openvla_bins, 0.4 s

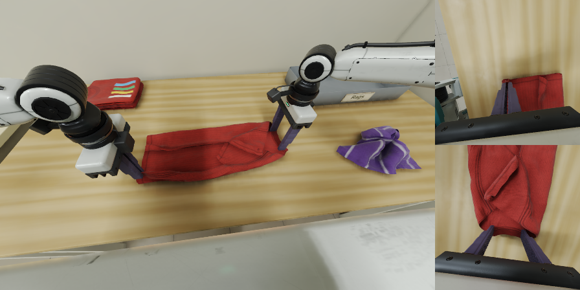R 218 -27 534, 0 58 81, -12 -81 58, 75. L -227 80 419, 0 58 81, -13 -81 58, 4. Base. Head -7 54. Camera 433, 0 -58 -81

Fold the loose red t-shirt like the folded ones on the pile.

128 128 128 128 128 128 149 127 122 146 128 129 129 12 128 128 128 128 128
